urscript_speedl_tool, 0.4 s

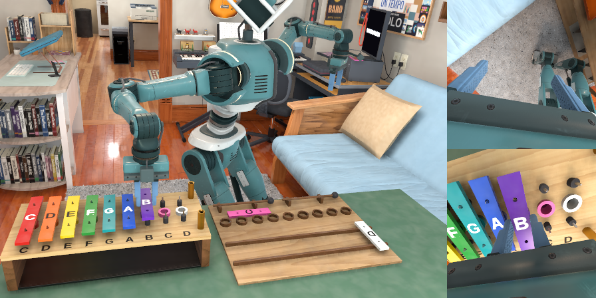R -169 550 867, -1 100 -1, 97 1 24, 29. L 517 410 1668, 0 100 0, -51 0 -86, 110. Base. Camera 704, 3 41 91, 100 -6 0

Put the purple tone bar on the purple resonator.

speedl(in_tool([0.000, 0.001, 0.039, 0.00, 0.00, 0.00]), a=5) # right
rq_move(206) # right
speedl(in_tool([0.000, 0.000, 0.000, 0.00, 0.00, 0.00]), a=5) # left
rq_move(0) # left
set_base([0.000, 0.000, 0.000])
